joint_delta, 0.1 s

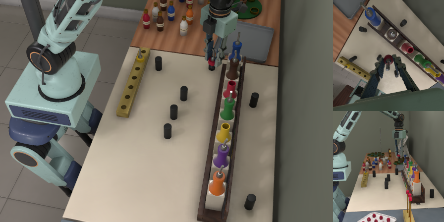R joints 14 30 47 95 -23 65 -16, 493 177 1016, -1 1 -100, 82 -57 -1, 30. Torso joints 339. Base. Camera 541 -785 1903, -13 62 -77, 98 21 0

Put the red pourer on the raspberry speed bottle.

R516541496421477545472471 B500500500
